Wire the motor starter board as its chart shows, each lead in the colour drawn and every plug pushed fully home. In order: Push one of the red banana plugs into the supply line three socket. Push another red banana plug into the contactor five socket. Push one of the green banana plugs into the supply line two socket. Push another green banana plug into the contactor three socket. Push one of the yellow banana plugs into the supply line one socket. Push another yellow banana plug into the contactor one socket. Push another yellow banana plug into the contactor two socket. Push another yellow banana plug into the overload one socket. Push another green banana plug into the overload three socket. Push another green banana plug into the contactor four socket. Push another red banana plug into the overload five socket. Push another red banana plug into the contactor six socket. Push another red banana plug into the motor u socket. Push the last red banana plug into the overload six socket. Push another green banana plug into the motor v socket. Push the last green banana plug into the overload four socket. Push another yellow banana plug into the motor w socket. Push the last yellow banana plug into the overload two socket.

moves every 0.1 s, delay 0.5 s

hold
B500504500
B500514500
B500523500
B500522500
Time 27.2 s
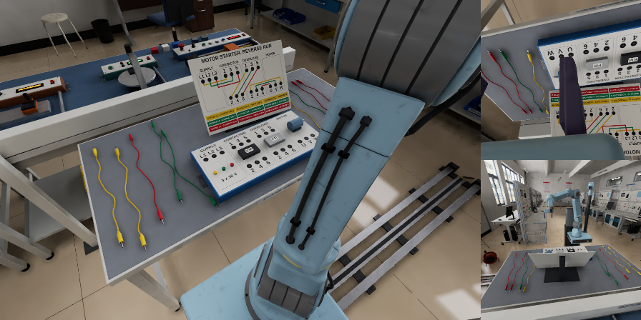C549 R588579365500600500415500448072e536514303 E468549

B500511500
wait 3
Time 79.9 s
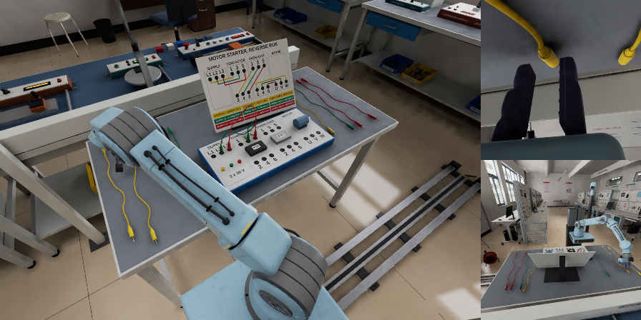C549 R383662411473583549413501451023e447576338 E468549

hold
hold
hold
hold
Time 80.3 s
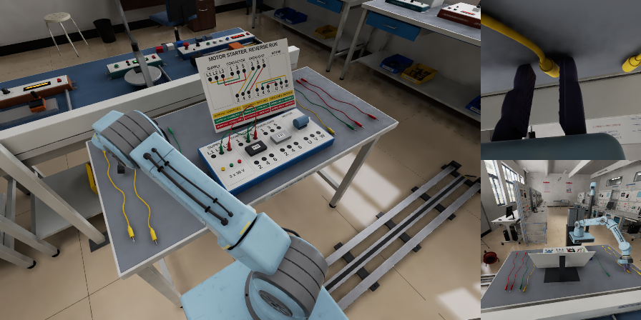C549 R383664412472582550413500451023e446578338 E468549

hold
hold
hold
R501485498
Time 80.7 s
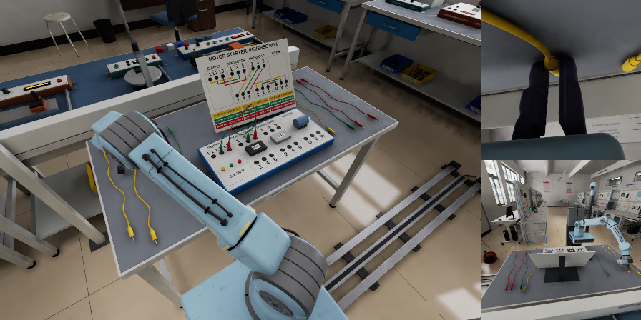C549 R383664412472582551413500451011e446578338 E468549

R503470495499499500500
R507457489497495498500
R511452483495491496500
R514450477492486494500
R516455473490481492500
R517461473489477490500
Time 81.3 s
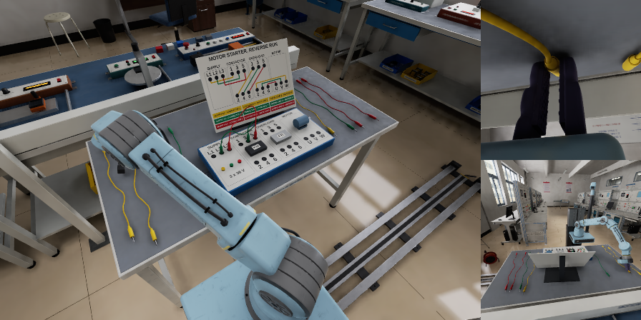C549 R383662412472582551413500452010e447576337 E468549

R517465471488475489500
R518471470489473487500
R520475469490473486500
R521478468492474485500
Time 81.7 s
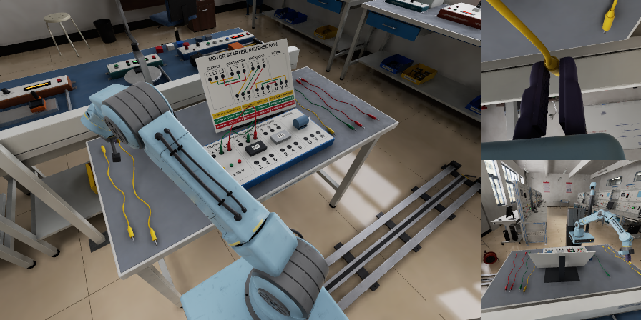C549 R386645406471585544417501444010e457559338 E468549

R523480468494474484500
R526484468495474484500
R529486470496475484500
R534489474498474483500
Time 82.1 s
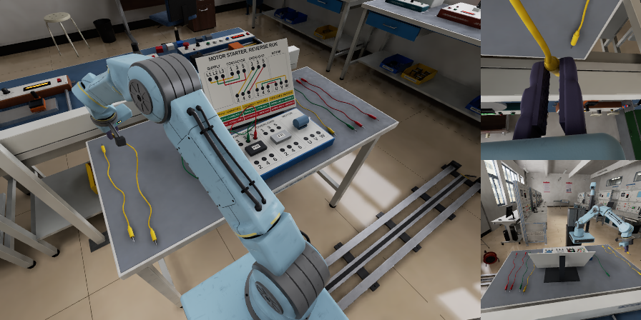C549 R395627393475595517445501416010e470549341 E468549

R538492479500474483500
R542494488502474483500
R544495496503474483500
R545497504505474483500
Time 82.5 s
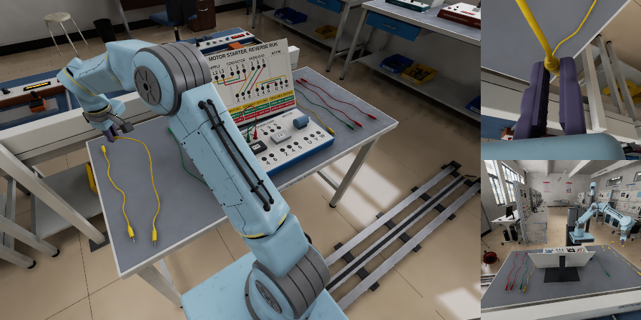C549 R403619381491600503477501403010e474543337 E468549

R543498510506475484500
R542499514508475485500
R541500517509474486500
R540501519511474487500
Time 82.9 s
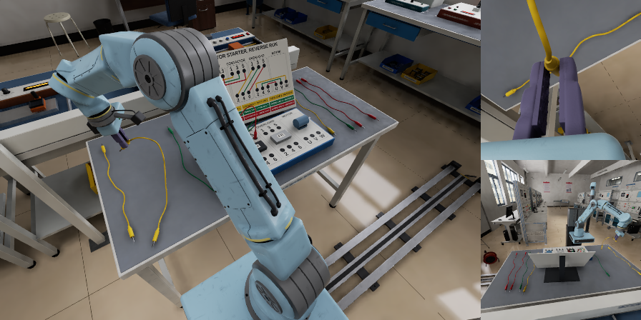C549 R420614370517598504519501402010e479536331 E468549

R539502521512475488500
R539503523513475490500
R538504523513475491500
R535507522513478493500
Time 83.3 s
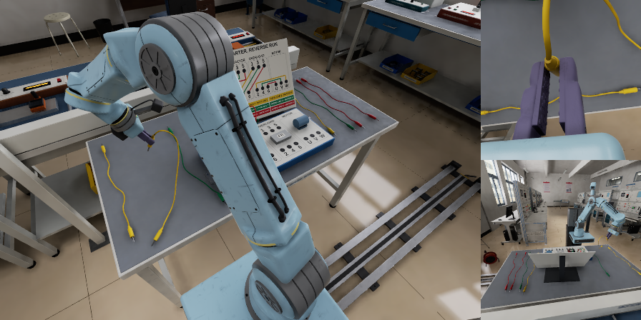C549 R439613374535591523555500416010e485530325 E468549

R532510521512481495500
R529514519510483496500
R523522515508486498500
R519529513507488498500
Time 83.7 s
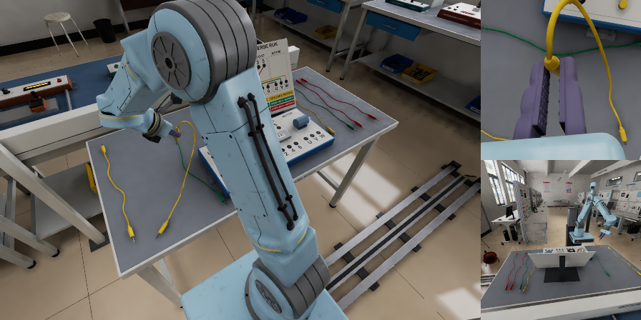C549 R456614383536578552582500443010e491524320 E468549

R515534511506490499500
R509539507504493500500
R504541503502496500500
R501534501
